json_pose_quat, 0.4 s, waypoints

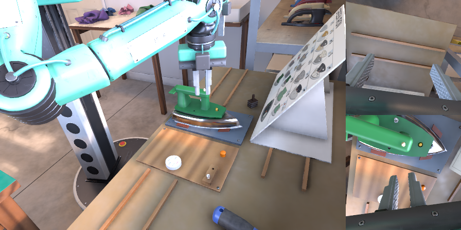R 484 -263 947, -1 0 -100, 99 14 -1, 17. L 516 43 987, -1 0 -100, 33 94 0, 91. Base. Camera 528 -794 1254, -20 79 -58, 98 17 -11
{"right": {"position": [0.484, -0.263, 0.947], "rotation": [0.005, -0.657, -0.754, 0.002], "gripper": 0.017}, "left": {"position": [0.516, 0.043, 0.987], "rotation": [0.005, -0.166, -0.986, -0.001], "gripper": 0.091}, "base": [0.000, 0.000, 0.000]}

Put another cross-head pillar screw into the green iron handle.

{"right": {"position": [0.497, -0.366, 0.946], "rotation": [0.005, -0.404, -0.915, 0.002]}, "left": {"position": [0.516, 0.044, 0.987]}}
